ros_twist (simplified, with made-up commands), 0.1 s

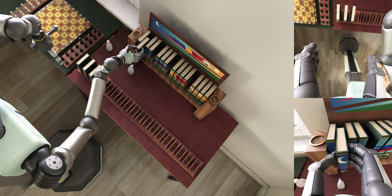R 836 -33 304, 91 -5 -41, -4 -100 3, 19, tips 0 -20 145, 23 17 147, 0 17 147, -23 17 146. L 435 191 507, 0 0 -100, 0 -100 0, 126, tips 0 76 145, 23 -74 147, 0 -74 147, -23 -74 147. Base. Camera 302 -487 1552, 26 16 -95, 67 -74 6

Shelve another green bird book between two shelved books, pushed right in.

right_twist: {linear: {x: 0.018, y: -0.002, z: -0.020}, angular: {x: 0.00, y: 0.00, z: 0.00}}
right_gripper: {position: 0.004}
right_thumb: {thumb_x: 0.000, thumb_y: 0.000, thumb_z: 0.000}
right_index: {index_x: 0.000, index_y: 0.000, index_z: 0.000}
right_middle: {middle_x: 0.000, middle_y: 0.000, middle_z: 0.000}
right_ring: {ring_x: 0.000, ring_y: 0.000, ring_z: 0.000}
left_twist: {linear: {x: 0.000, y: 0.000, z: 0.000}, angular: {x: 0.00, y: 0.00, z: 0.00}}
left_gripper: {position: 0.126}
left_thumb: {thumb_x: 0.000, thumb_y: 0.000, thumb_z: 0.000}
left_index: {index_x: 0.000, index_y: 0.000, index_z: 0.000}
left_middle: {middle_x: 0.000, middle_y: 0.000, middle_z: 0.000}
left_ring: {ring_x: 0.000, ring_y: 0.000, ring_z: 0.000}
cmd_vel: {linear: {x: 0.000, y: 0.000}, angular: {z: 0.00}}
